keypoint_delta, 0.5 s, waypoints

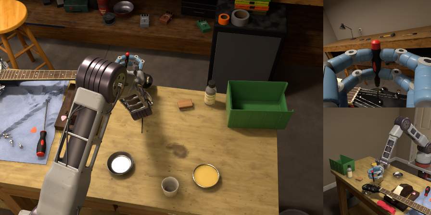R -165 1011 1036, -25 -5 97, 95 19 26, 9, tips 19 -13 130, 18 12 130, -18 9 131, -18 -10 131. Base. Camera 1194, -2 79 61, 100 2 0

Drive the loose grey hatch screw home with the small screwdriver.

R570512551378477384344469403t500515490i499473478m499477483r499525478 B500500500
